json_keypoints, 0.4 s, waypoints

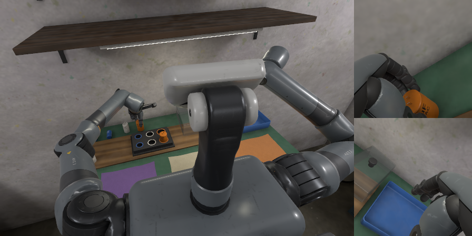R 500 -344 291, 0 0 -100, 100 0 0, 96, tips 17 -13 122, 29 106 124, 6 107 125, -18 107 121. L 746 113 69, 1 0 -100, -99 -17 -1, 31, tips 16 -22 124, 26 -69 125, 6 -70 124, -13 -41 57. Base. Camera -110 88 715, 78 -18 -61, -25 -97 -4
{"right": {"points": [499.8, -344.4, 411.0, 441.7, -344.4, 291.0, 557.7, -344.4, 290.9], "thumb": [16.8, -12.7, 121.9], "index": [29.1, 105.9, 123.5], "middle": [5.6, 107.0, 124.6], "ring": [-18.0, 106.8, 121.1]}, "left": {"points": [745.5, 113.0, 188.6, 721.2, 108.3, 68.4, 771.6, 117.0, 68.8], "thumb": [16.4, -21.6, 123.5], "index": [25.5, -68.9, 124.7], "middle": [5.6, -69.6, 124.4], "ring": [-13.4, -41.2, 57.3]}, "base": [0.0, 0.0, 0.000]}

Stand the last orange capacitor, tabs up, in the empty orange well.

{"right": {"points": [499.2, -344.3, 411.3, 441.2, -344.3, 291.3, 557.2, -344.2, 291.3]}, "left": {"points": [732.8, 98.4, 237.2, 716.3, 93.9, 117.1, 751.6, 102.3, 117.4], "thumb": [18.4, -33.6, 121.5], "index": [24.5, -62.2, 123.0], "middle": [5.6, -64.6, 123.4], "ring": [-13.4, -42.1, 56.8]}}
